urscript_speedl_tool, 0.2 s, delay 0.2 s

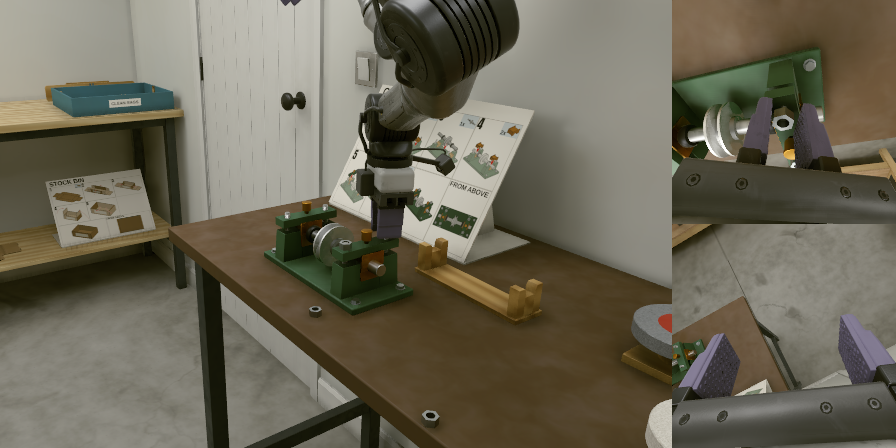R -109 -17 1451, -74 64 -22, -27 1 96, 94. L 85 330 892, 0 100 0, 21 0 -98, 24. Base. Camera 437, 1 34 94, 100 -2 0

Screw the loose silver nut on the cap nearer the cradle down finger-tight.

speedl(in_tool([0.000, 0.000, 0.000, 0.00, 0.00, 0.00]), a=5) # right
rq_move(0) # right
speedl(in_tool([0.000, 0.000, 0.000, 0.00, 0.00, 0.00]), a=5) # left
rq_move(255) # left
set_base([0.000, 0.000, 0.00])
